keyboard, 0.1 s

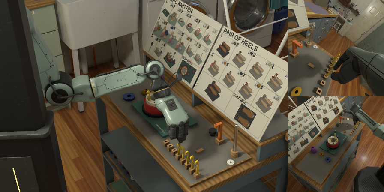R 72 1082 1318, 0 100 1, 48 1 -87, 2, tips 20 41 149, 21 72 150, 8 52 89, -13 49 79. Base. Camera 1202, -3 56 83, 100 5 0

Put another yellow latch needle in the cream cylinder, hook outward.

> x1
